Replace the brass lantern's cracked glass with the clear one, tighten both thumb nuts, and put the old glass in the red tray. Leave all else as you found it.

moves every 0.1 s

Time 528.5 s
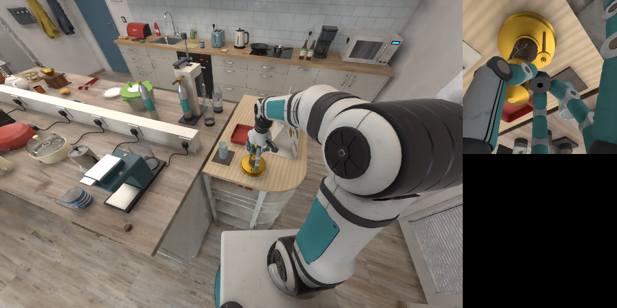C550 R529637380499599513409494541022t500481647i594469643m512516647r489516647l407469643e542529284

R518504492514512503500
R524513491514512502500
R527519489514512502500
R527522489514512503500
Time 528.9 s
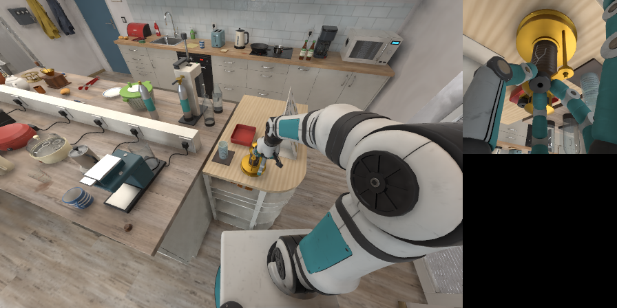C550 R539644377499594533419480554022t500481647i594469643m512516647r489516647l407469643e544528273

R527522489513512503500
R527523490508511502500
R528524490501511502500
R530526490494512502500
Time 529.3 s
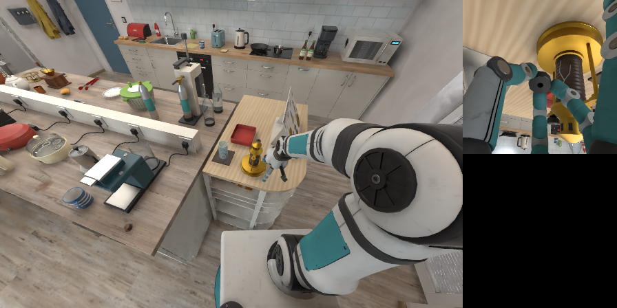C550 R551654373502592540430472566022t500481647i594469643m512516647r489516647l407469643e545528272

R530526491489512503500
R528527492487512503500
R526528493486512503500
R522530494486511503500
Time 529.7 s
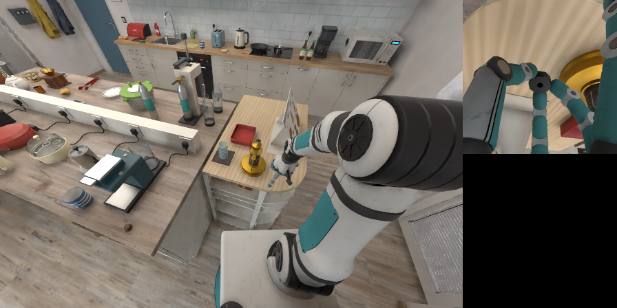C550 R563667369502598521445484582022t500481647i594469643m512516647r489516647l407469643e548530286

R517533495486511503500
R511534497487511503500
R507532498489510503500
R504524499492507502500
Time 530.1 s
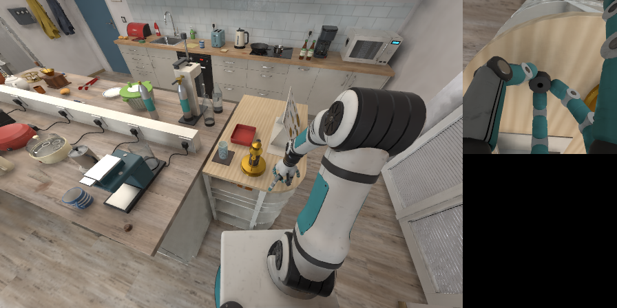C550 R567680367500600504457496590022t500481647i594469643m512516647r489516647l407469643e553537304

R502517499495504501500
R500512498
R500510499
R500505499
